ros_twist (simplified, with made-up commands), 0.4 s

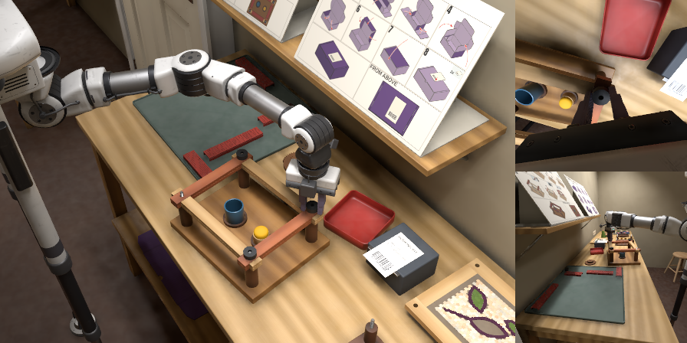R 648 -514 939, 1 0 -100, 61 -79 0, 29. Base. Camera 49 -1279 2018, 37 61 -70, 83 -55 -4

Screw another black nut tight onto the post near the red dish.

twist: {linear: {x: 0.001, y: 0.001, z: 0.000}, angular: {x: 0.01, y: 0.01, z: -2.09}}
gripper: {position: 0.016}
cmd_vel: {linear: {x: 0.000, y: 0.000}, angular: {z: 0.000}}
